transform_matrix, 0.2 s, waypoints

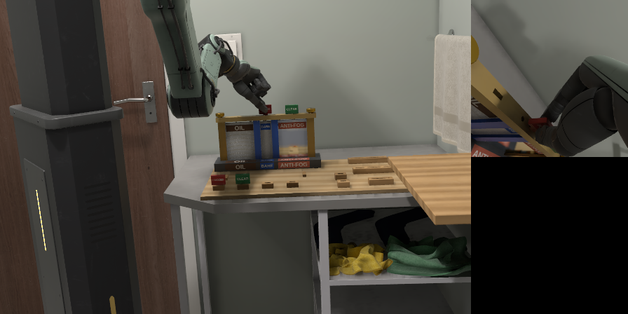R 625 436 205, 44 -38 -81, 75 65 10, 0, tips 19 40 149, 23 61 150, 8 54 76, -13 52 68. Base. Camera -390 -937 444, 53 82 -23, 83 -56 -7
matrix: -0.491 0.754 0.437 0.625 0.656 0.650 -0.385 0.436 -0.574 0.098 -0.813 0.205; gripper: 0.000; thumb: 0.019 0.040 0.149; index: 0.023 0.061 0.150; middle: 0.008 0.054 0.076; ring: -0.013 0.052 0.068
base: 0.000 0.000 0.000

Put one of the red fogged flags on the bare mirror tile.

matrix: -0.491 0.754 0.437 0.625 0.656 0.650 -0.384 0.436 -0.574 0.098 -0.813 0.200; thumb: 0.024 0.057 0.144; index: 0.024 0.053 0.147; middle: 0.008 0.053 0.077
base: 0.000 0.000 0.001
